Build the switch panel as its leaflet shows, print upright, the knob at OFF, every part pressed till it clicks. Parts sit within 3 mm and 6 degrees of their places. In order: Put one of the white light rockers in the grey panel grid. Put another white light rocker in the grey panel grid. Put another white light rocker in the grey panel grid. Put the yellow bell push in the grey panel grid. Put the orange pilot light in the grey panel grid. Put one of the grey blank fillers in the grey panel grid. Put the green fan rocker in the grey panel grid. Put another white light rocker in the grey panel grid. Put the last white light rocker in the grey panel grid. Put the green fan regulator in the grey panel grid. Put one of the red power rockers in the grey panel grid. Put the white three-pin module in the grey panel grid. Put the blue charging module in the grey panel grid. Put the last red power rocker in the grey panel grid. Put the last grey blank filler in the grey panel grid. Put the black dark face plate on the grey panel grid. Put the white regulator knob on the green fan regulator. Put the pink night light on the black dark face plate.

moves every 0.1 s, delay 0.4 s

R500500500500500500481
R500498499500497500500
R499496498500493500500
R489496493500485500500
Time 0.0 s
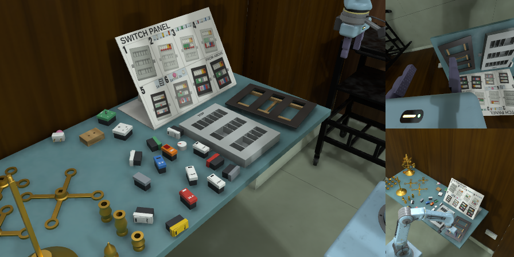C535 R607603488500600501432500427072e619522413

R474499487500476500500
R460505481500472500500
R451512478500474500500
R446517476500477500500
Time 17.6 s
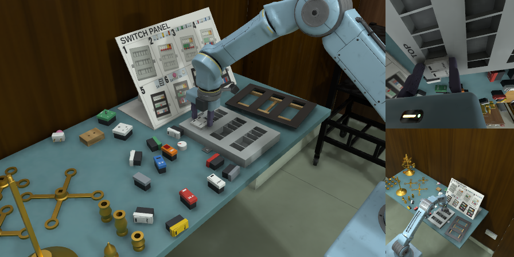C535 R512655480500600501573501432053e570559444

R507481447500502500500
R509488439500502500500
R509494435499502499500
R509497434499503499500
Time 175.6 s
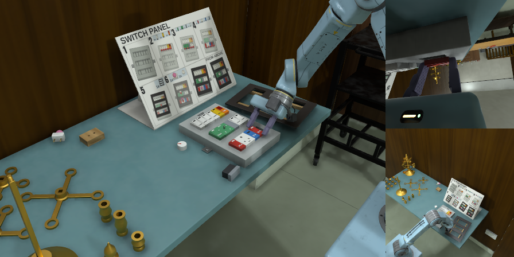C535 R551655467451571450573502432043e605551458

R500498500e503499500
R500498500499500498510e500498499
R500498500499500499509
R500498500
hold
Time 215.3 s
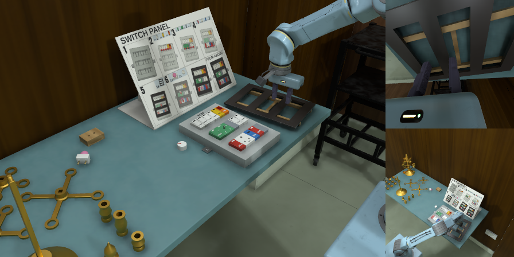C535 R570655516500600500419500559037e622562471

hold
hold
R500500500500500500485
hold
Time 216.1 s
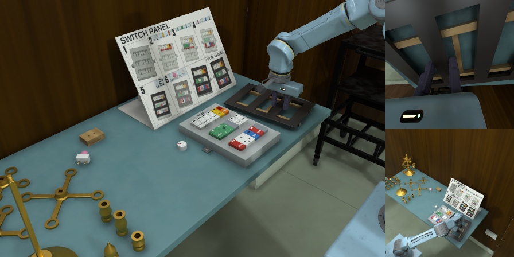C535 R571660516500600500419500559028e623565473

hold
hold
R500495500
R499488499
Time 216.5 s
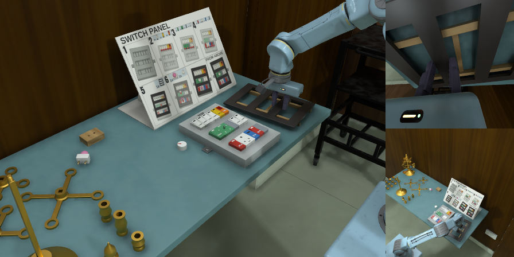C535 R571660516500600500419500559028e623565473

R493480493500501500500
R486475485500502500500
R479477476500502500500
R474481471500502500500e488484487
R471485468500502500500e486487488
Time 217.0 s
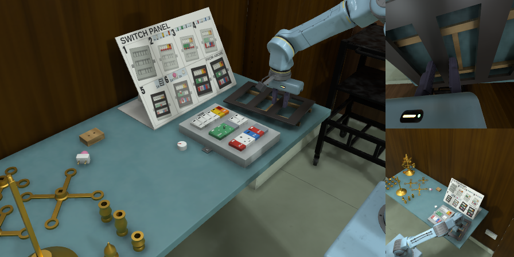C535 R571657516500600500419500559028e623563472

R471488468500502500500
R470489467500503501500
R469490467
R470492467500502500500e481493489
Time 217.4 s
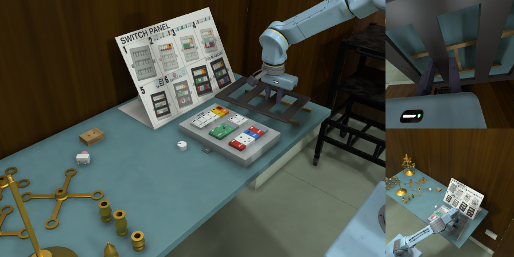C535 R561648505501600500421500562028e619556466

R470494467500502500500e481495490
R470496467500503500500e479496490
R471499468500503500500e478498491
R476505474500502500500
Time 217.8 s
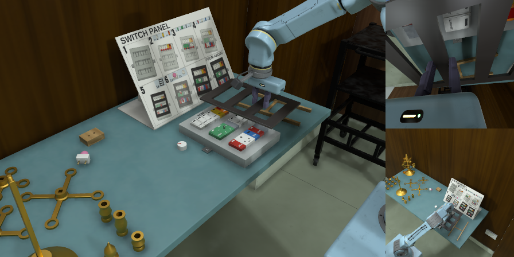C535 R548644491500600500424500564028e611551460

R483510481
R491512490500501500500
R497510496
R500505500
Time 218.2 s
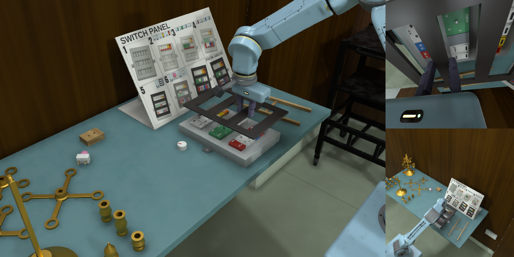C535 R535643477500600501427500568028e602549456

R500501500
hold
hold
hold
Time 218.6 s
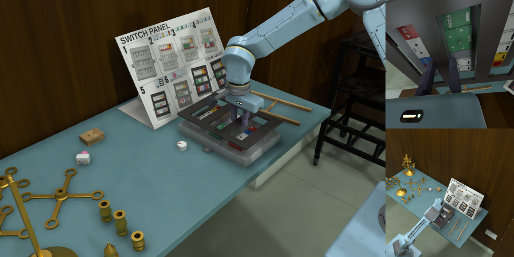C535 R532648473500600500427500569028e597551455

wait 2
R500503501
R500508501499501501500
R500512501
R501512501
R500510500
R500507500500500500510
R500503500500500500509
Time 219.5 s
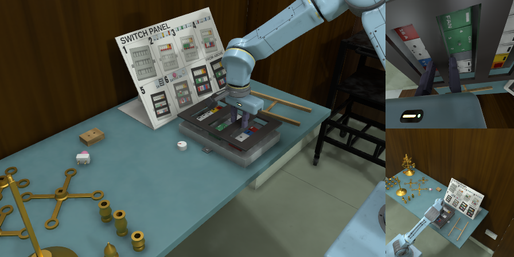C535 R532649473500600500428500569028e596552456

hold
hold
hold
hold
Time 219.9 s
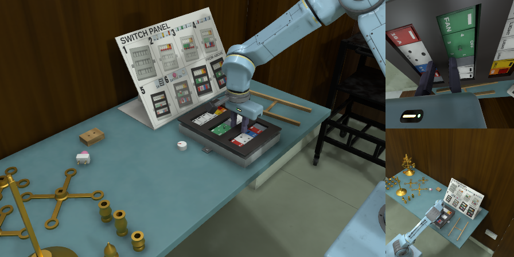C535 R532653474499600500428500569030e595554458

R500495500
R500490500
R499489501
R495491504500500500527e501501501
R485496514e493510506
R477500522e485517509
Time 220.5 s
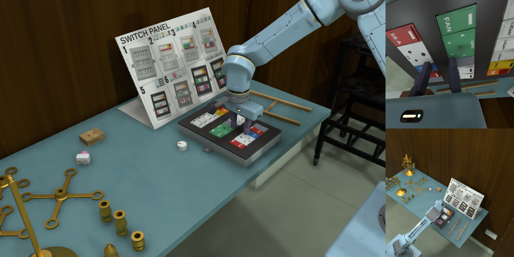C535 R532653474500600500428500569037e595554458

R477502520500499500500e484518508
R484503515e488514506
R492505508501500500500e493509504
R497507503
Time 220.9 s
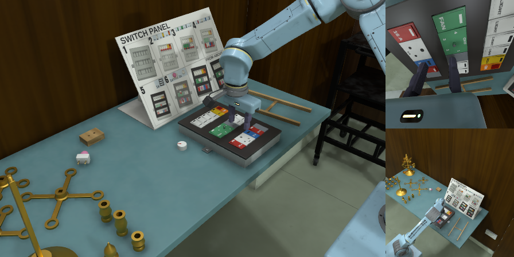C535 R529649476500600500428500569050e595555458

R499509500
R500508500
R500505500
hold
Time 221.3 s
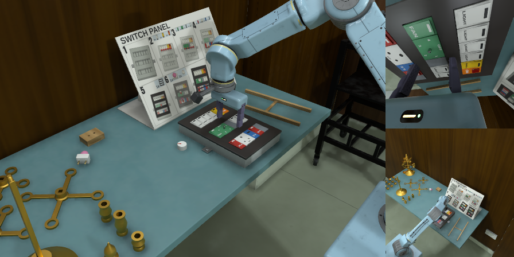C535 R522651483500600500427500569064e590561461

hold
hold
R501503500
R501507500
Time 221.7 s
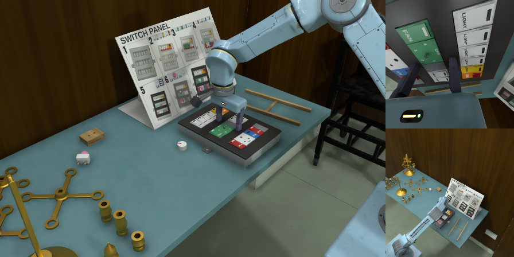C535 R522654483500600500428500569064e589562462

R500511500
R500517500
R500518500
hold
hold
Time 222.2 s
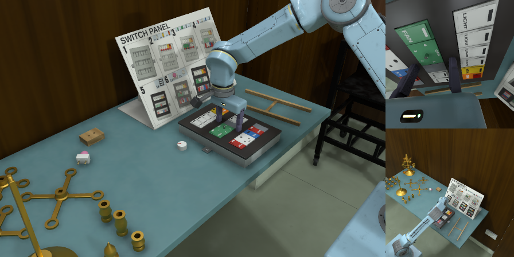C535 R522654483500600500427500569064e589562462

R500509500
R500500500
R500493500
R500487500
R500489500
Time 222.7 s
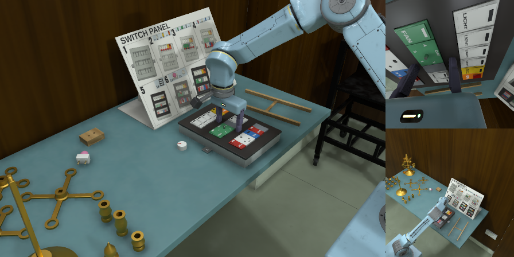C535 R522654483500600501427500569064e588563462

R500495500
hold
hold
R500493500
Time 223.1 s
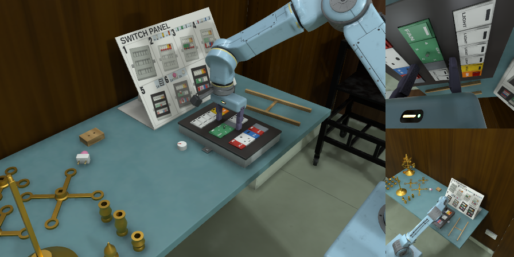C535 R522652483500600500427500569064e589561460

R496485497500499500500e502496498
R478484488500497500500
R459489478500495500472
R446498470500495500500
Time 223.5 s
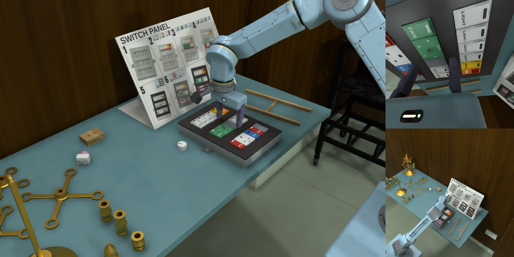C535 R522650483500600500428500569064e589560460

R445505469500495500500
R450511473500495500500e460525488
R460514478500496500500e467525491
R475514487500497500500
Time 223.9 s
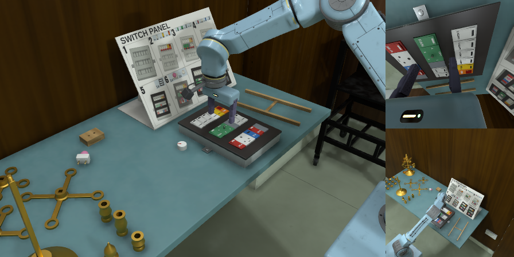C535 R512645478500600500425500566063e584560457

R487512492
R496507498
hold
hold
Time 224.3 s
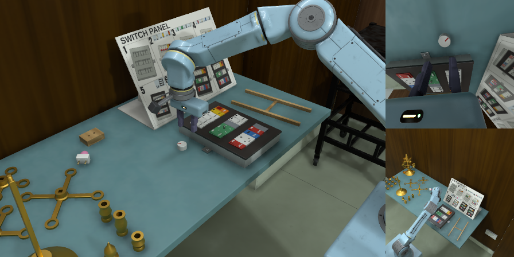C535 R491648466500600500420500561036e566570451

hold
hold
hold
hold
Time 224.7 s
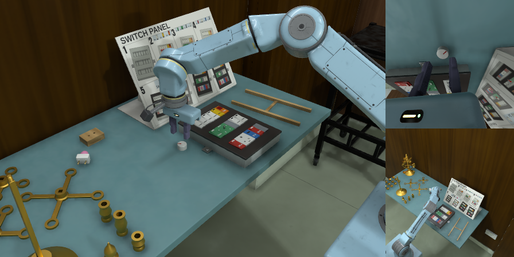C535 R488652464500600500420500559036e563573450

R501503500500499500500
R502507500500498500500
R503514501500498500500
R503519502
R502520502500499500500
R501517501
R501512501
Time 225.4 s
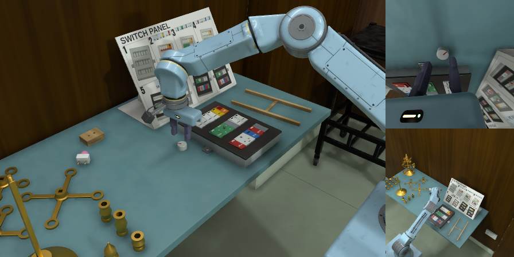C535 R488654464500600500418500558036e563574451

R501507500500500500495
R501503500
hold
R501500500
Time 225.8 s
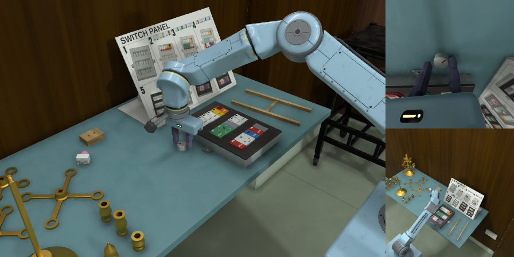C535 R489661465500600500418500557036e562577453

R501500500500500500485
R500500500
hold
hold
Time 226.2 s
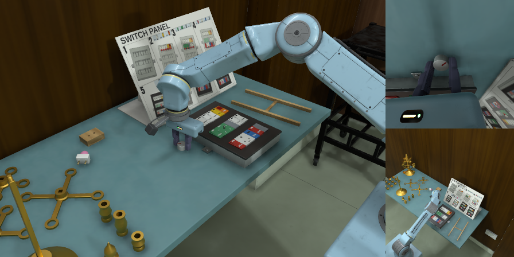C535 R490663465500600500418500557031e562578453

hold
hold
hold
hold
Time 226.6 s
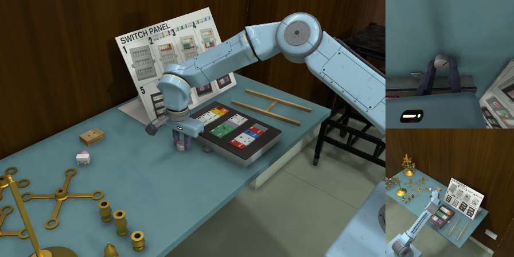C535 R490663465500600500418500557027e562578453

R500492500
R503482501500502500500e507490500
R518472506500512500500e520477503
R536467513500522500500e534464504
R552466518500529500500e545457503
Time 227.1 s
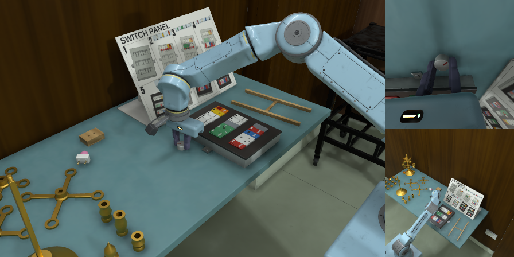C535 R490663465500600500418500557026e562578453

R559474520500532500500e548460501
R556486519499531499500e542469500
R546496515499526499500e531479500
R526506508500516499500e515492502
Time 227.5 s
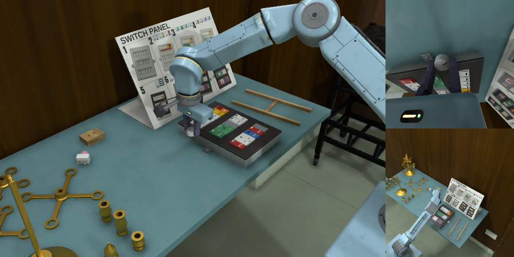C535 R500650469499600500433499574026e571568454

R509511503500507500500e503501503
R501509501
hold
hold
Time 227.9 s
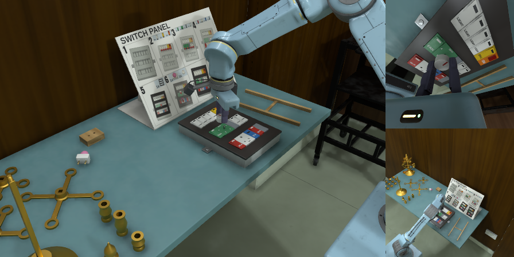C535 R522645476500600500468500595026e588554454

hold
hold
hold
hold
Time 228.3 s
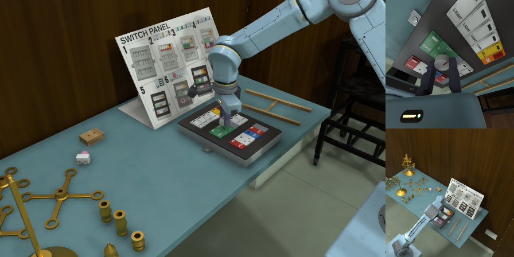C535 R523648476500600500471500596026e589555455

R500502500
R500503500501499501500
R500505500
R500506500500500501500
R500507501
R500506501
hold
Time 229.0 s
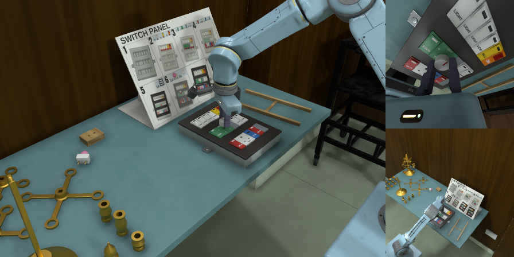C535 R523649476499600501470499596026e589555455

hold
R500501500
R500498500
hold
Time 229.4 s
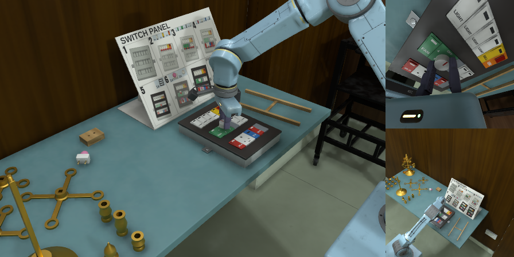C535 R523651476498600500471499596026e589556456

hold
hold
R501499501
R502500502
R501502501
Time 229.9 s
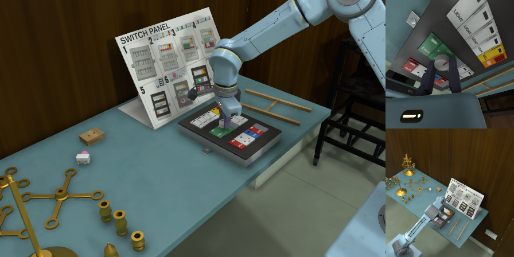C535 R523650476498600501471499596026e589555455

R500504500
R500504500
R500504500
hold
hold
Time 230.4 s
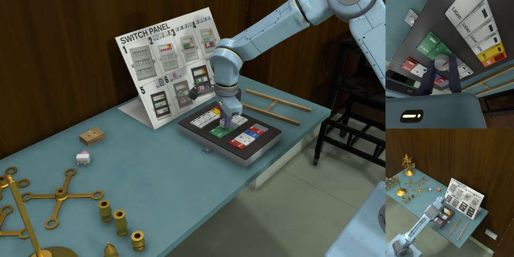C535 R523650477498600500471499596026e589555455

R500501500
R500498500
hold
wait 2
R499500499
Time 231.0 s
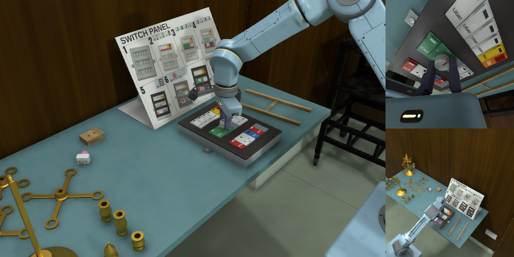C535 R523651477498600500471499596026e589555456

R498500498
R498502498
R499504499
R500504500
R500504500
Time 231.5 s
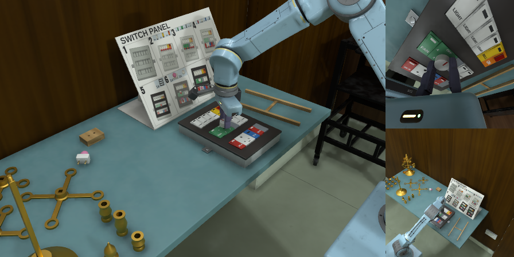C535 R523650477498600500471499596026e589555455

hold
hold
R500501500
R500499500
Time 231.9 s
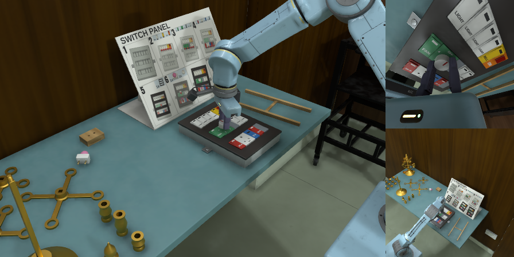C535 R523651476498600500471499596026e588555455

R500498500
hold
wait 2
R501497501
R502495501
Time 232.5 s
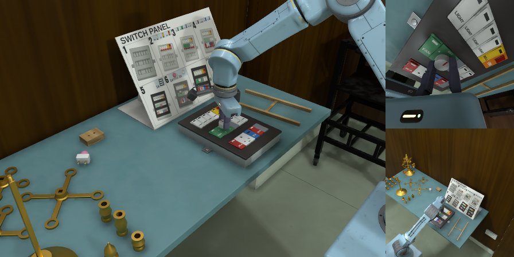C535 R523650476498600501471499596026e588555455

R502496500
hold
hold
hold
hold
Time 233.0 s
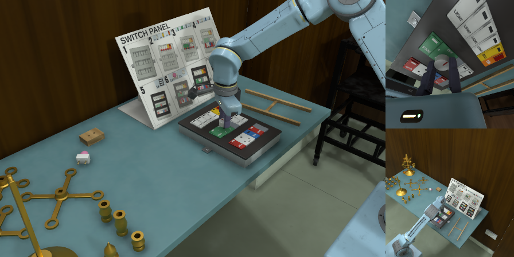C535 R523649476498600501471499596026e589554455

hold
R500501501
R500502501
R499504501
R499506500
R500506500e501504505
R501505500
hold
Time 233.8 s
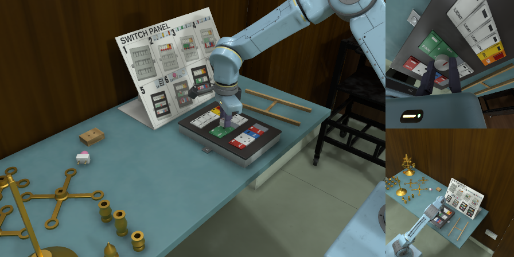C535 R523649476498600500471499596026e589554455

hold
R499501500
hold
hold
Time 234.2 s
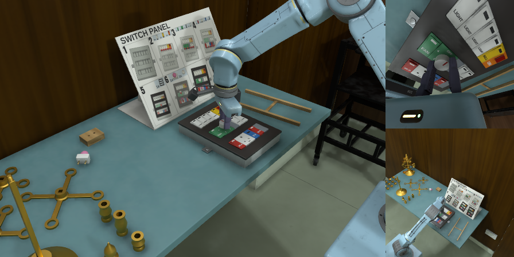C535 R523651476498600500471499596026e589556456

R500503500
R500506500500501501500
R500510500
R500513500500500500500
R500514500
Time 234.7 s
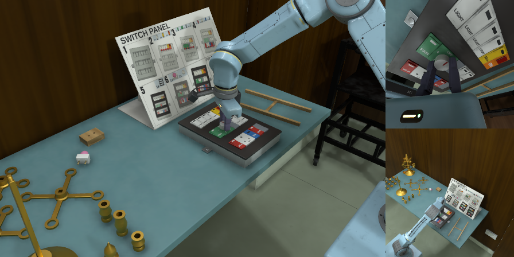C535 R523652476498600500471499596026e589556456

hold
hold
R499507501
R499501501
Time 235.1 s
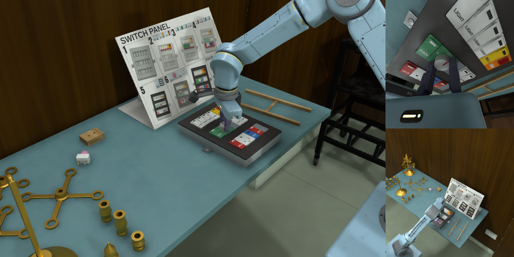C535 R523653476497600500471499596026e588557457

R499499501
R499498501501500500510
hold
R500499500500500500500
hold
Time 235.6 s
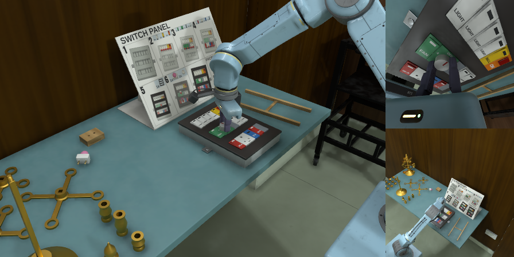C535 R523653476498600500471499596026e588557456

hold
hold
R500492500500500500520
R499484500500498500500
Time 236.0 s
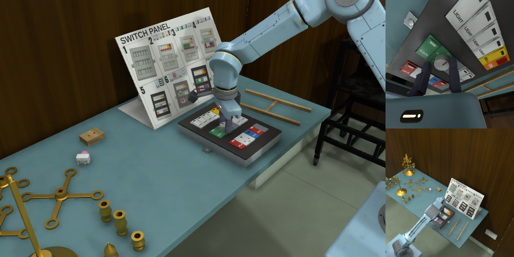C535 R523652477498600501471499596036e588556456

R492483495499487503500
R484487488497475505500e506503506
R479491479496467506500e503509509
R477496471495463507500e499512509
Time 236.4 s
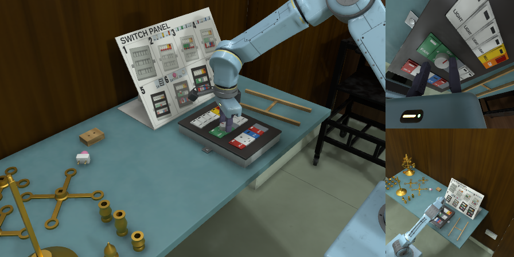C535 R523650477498600500471499596044e589555456

R478499465494461506500e495514509
R481500462493460505500e491516510
R485500461493461504500e489517509
R488501460492461503500
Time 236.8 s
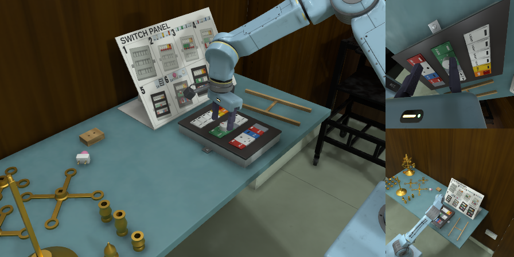C535 R516645470492599494437500577056e590556457

R492502461491461502500
R497503463491461501500
R501503466492461500500e481517500
R504502470492460498500e479517497
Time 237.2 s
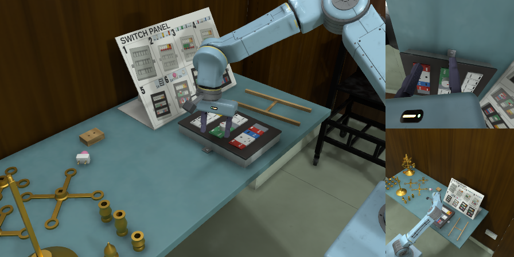C535 R508645453493597479404500529056e587562461

R506502475492461497500e477514493
R507502479493461496500e476511490
R508503485494460495500
R508503491494461494500
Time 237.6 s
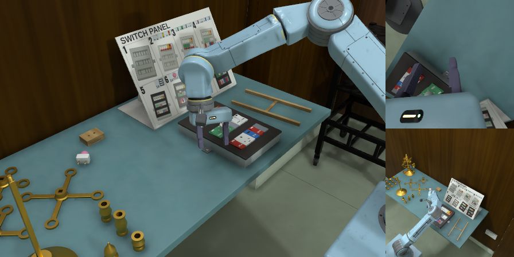C535 R507646438510594467404500471056e580570462

R506503498495461493500
R503502503497460492500
R499502508498461492500e473503473
R494502513499461492500e475503472
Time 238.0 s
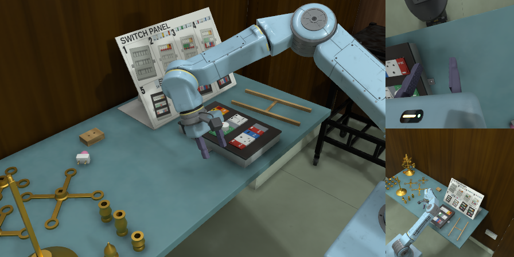C535 R511647430536589471437500422056e569575457

R489503518500460492500e474502468
R483502519501460492500e475501466
R475502522503460492500e476505466
R468502523504460493500
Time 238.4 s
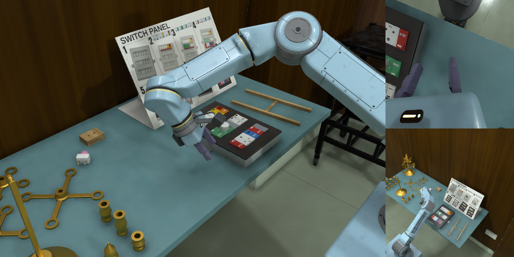C535 R511648432557582494490500400056e558576447

R459503522505460494500
R453502521506460495500
R446502518507460495500
R440502514507460497500e484520480
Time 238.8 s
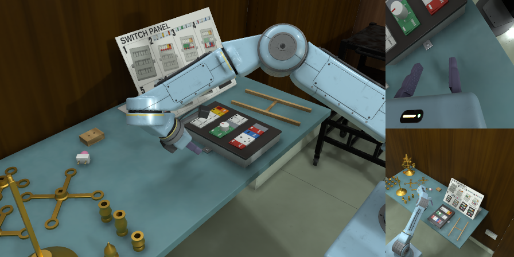C535 R503648440559574531547500412056e548577433

R435503507508461498500e486523483
R433503503508462499500e487525485
R432504496508462500500
R433504492507464501500
